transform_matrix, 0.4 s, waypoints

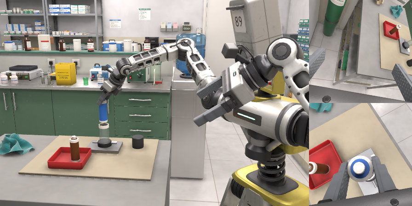R 379 -632 250, 36 -45 -81, -78 -63 0, 37. L 384 110 416, 49 -63 -60, -61 -74 28, 110. Base. Camera 796 627 603, -47 -84 -27, -88 48 0
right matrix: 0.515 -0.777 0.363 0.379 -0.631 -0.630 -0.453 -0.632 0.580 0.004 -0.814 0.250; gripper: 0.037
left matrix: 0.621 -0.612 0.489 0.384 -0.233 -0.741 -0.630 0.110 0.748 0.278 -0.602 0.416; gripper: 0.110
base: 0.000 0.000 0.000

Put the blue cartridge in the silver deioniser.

right matrix: 0.515 -0.776 0.364 0.379 -0.630 -0.630 -0.453 -0.630 0.581 0.004 -0.814 0.216; gripper: 0.000
left matrix: 0.621 -0.612 0.489 0.384 -0.233 -0.740 -0.631 0.110 0.748 0.278 -0.602 0.416
